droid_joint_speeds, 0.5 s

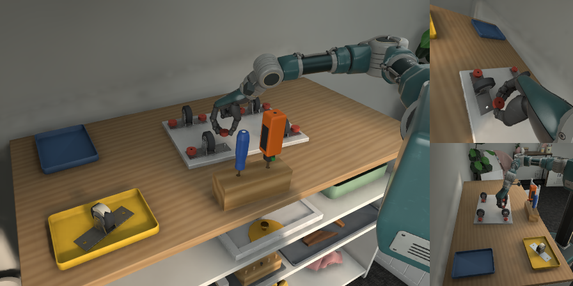R joints 88 67 -96 108 68 -50 41, 560 -226 68, -3 9 -100, 98 18 -1, 22, tips 15 29 124, 24 66 125, 6 65 125, -10 43 57, -22 42 52. Torso joints 609. Base. Camera 128 501 557, 46 -71 -54, -83 -55 3

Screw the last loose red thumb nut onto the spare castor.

[0.00, 0.00, 0.00, 0.01, 0.00, 0.00, 0.00, 0.93, 0.000, -0.005, 0.001, -0.001, 0.001, 0.000, 0.002, 0.003, 0.000, 0.000, 0.000, 0.000, -0.001, 0.000, -0.002, 0.000, 0.000, 0.000, 0.000]
